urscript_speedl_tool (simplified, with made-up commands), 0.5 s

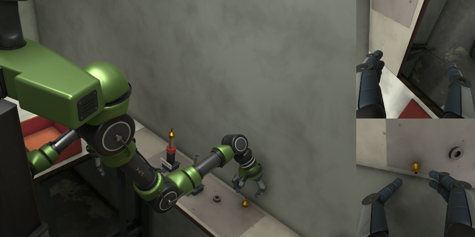R 314 1105 1167, 6 99 13, -89 0 47, 55, tips 0 -37 146, 12 36 146, -12 36 147. L -244 1124 1363, 37 84 39, -38 52 -76, 126, tips 0 75 145, 12 -74 147, -12 -74 147. Base. Camera 2027, 2 55 83, 100 -4 0

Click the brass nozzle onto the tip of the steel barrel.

right: speedl(in_tool([0.006, 0.001, 0.065, 0.00, 0.00, 0.00]), a=5)
right: rq_move(172)
right: set_thumb([0.000, 0.018, 0.000])
right: set_index([0.000, -0.017, 0.000])
right: set_middle([0.000, -0.016, 0.000])
left: speedl(in_tool([0.000, 0.000, 0.000, 0.00, 0.00, 0.00]), a=5)
left: rq_move(0)
left: set_thumb([0.000, 0.000, 0.000])
left: set_index([0.000, 0.000, 0.000])
left: set_middle([0.000, 0.000, 0.000])
set_base([0.000, 0.000, 0.000])
